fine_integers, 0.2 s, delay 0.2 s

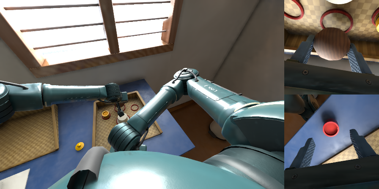R 215 -28 72, 0 0 -100, 47 88 0, 70. L 535 -51 62, 49 -11 -86, 21 98 0, 65. Base. Camera 105 -30 537, 65 -26 -71, -37 -93 0
21530,-2762,7239,-7572,-30460,48,7026,53484,-5102,6189,2796,26011,-790,6504,0,0,0

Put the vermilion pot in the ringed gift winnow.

21527,-2760,7267,-7561,-30465,49,7026,53399,-4868,5614,2788,26018,-791,5719,-5,8,0
